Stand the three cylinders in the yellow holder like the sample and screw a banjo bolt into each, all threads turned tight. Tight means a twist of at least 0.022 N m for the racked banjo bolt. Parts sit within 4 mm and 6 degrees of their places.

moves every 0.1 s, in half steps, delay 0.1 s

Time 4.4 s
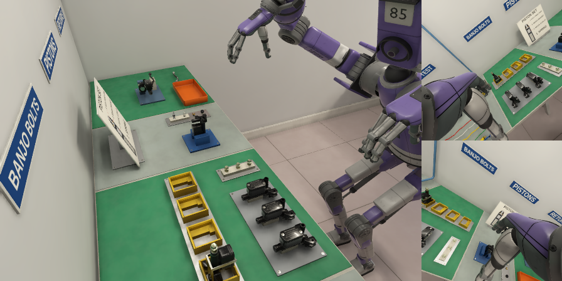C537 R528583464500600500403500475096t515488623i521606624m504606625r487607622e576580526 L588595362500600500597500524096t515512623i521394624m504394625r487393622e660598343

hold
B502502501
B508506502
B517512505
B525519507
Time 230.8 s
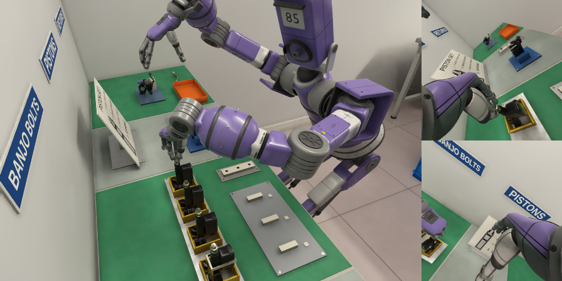C537 R459583462500600500406500465096t515488623i521606624m504606625r487607622e500581528 L467642415490599493550499413007t515467624i524443626m506446625r490457556e549610376

L500502500500494500500t500501500i500499500m500499500
L500502500500486500500t500501500i500498500m500498500
L500504498500450498500t500502500i500498500m500497500
L498504498500414496500t500502500i500497500m500497500
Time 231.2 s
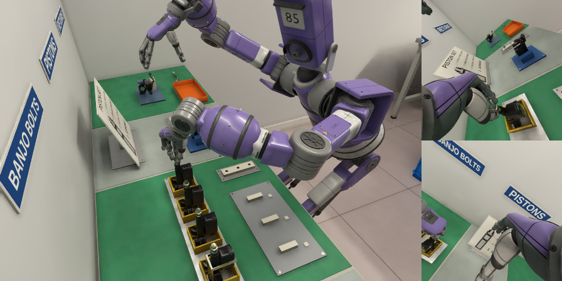C537 R459583462500600500406500465096t515488623i521606624m504606625r487607622e500581528 L467642415490599492555499416011t515469624i524442626m506445625r490457556e550610375

L498502500502398498500t501505500i500492500m500491500r500501503
L498500500504394500500t501504500i500494499r500501505
L498502500504394500500t500501500m500494500r500501505
L498502500504384502500t500498500i500500499r500501506
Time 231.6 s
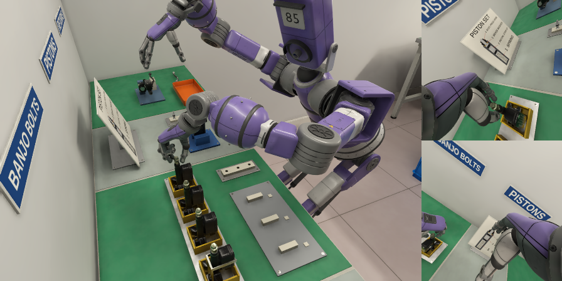C537 R459583462500600500406500465096t515488623i521606624m504606625r487607622e500581528 L467643414500600490598498480023t515473624i524435625m506436625r490458559e553604373

L498502500504380502500t500498500r500501505
L498502500504376504500m501500500r500501504e449472564
L500502500502378504500
L500502500500378504500i500500501
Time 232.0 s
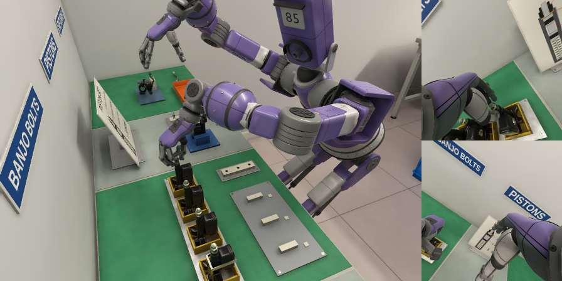C537 R459583462500600500406500465096t515488623i521606624m504606625r487607622e500580528 L466643414504600496578499562022t515471624i524435625m506435625r490459565e545598383

L500506502500378502500e442498597
L500506502500378502500e447488611
L502500502498390504500e458492604
L502500502498418504500
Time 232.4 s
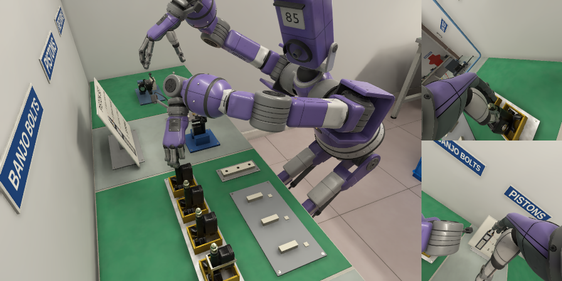C537 R459583462500600500406500465096t515488623i521606624m504606625r487607622e500580528 L466644414503600500502500600022t515471624i524435626m507435625r490460566e533597403

L500502502498438502500e476516570
L500506500500448500500e482506574
L500504500498450500500
L500496502498468502500
